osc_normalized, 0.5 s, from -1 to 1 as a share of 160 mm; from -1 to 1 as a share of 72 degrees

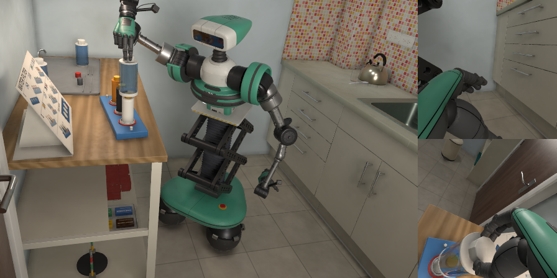R 551 -170 1159, 1 -1 -100, 84 55 1, 36, tips 16 20 124, 24 71 125, 7 71 125, -10 43 56, -22 42 51. L -112 350 433, -77 32 -55, 60 63 -48, 96, tips 15 12 123, 21 -106 124, 4 -106 125, -13 -107 122, -28 -104 102. Base. Camera 1581 697 1532, -80 -38 -47, -48 87 12

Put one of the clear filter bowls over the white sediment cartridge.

[0.000, 0.004, -0.478, 0.000, 0.000, 0.000, 0.57, 0.000, 0.000, 0.000, 0.000, 0.000, 0.000, 0.000, 0.000, 0.000, 0.000, 0.000, 0.000, 0.000, 0.000, 0.000, 0.000, 0.000, 0.000, 0.000, 0.000, 0.000, -1.00, 0.000, 0.000, 0.000, 0.000, 0.000, 0.000, 0.000, 0.000, 0.000, 0.000, 0.000, 0.000, 0.000, 0.000, 0.000, 0.000, 0.000, 0.000]
